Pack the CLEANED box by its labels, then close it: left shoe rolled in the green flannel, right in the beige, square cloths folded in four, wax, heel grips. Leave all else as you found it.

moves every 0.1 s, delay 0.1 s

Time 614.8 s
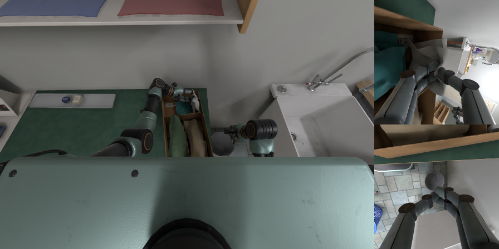C566 R559651304495597525499475597000t500496645i512505646m488504646e566621215 L509660369581558513556418512000t500510644i512496646m488497647e454611284 E500566

L495506498500500504500
L494506498500500505500
L493506497500500505500
L492505497500500506500
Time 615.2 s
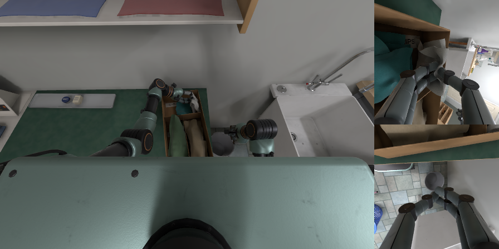C566 R559651304495597525499475597000t500496645i512505646m488504646e566621215 L507663369577562513561422512000t500510644i512496646m488497647e454611284 E500566

L491506497500500506500
L491506498500500506500
L491506498500500506500
L490505498500500507500
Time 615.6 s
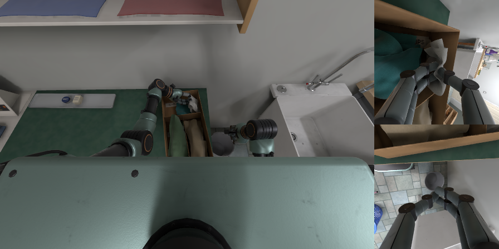C566 R559651304495597525499475597000t500496645i512505646m488504646e566621215 L503666368572569513567427512000t500510644i512496646m488497647e454612283 E500566

L490506497500500506500
L491506497500500506500
L490507497500500506500
L491506497500500506500
